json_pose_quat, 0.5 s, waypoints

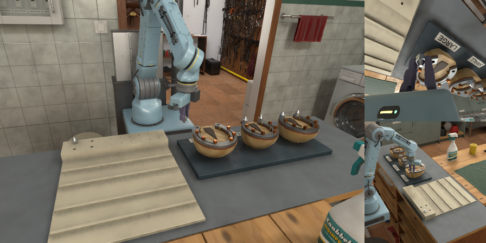R 443 65 143, 0 -1 -100, -70 72 -1, 17. Base. Camera 1159 -196 486, -85 30 -44, 31 95 3
{"arm": {"position": [0.443, 0.065, 0.143], "rotation": [0.002, 0.377, -0.926, 0.005], "gripper": 0.017}, "base": [0.000, 0.000, 0.000]}

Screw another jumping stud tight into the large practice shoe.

{"arm": {"position": [0.455, 0.177, 0.145], "rotation": [0.003, 0.484, -0.875, 0.001], "gripper": 0.000}}
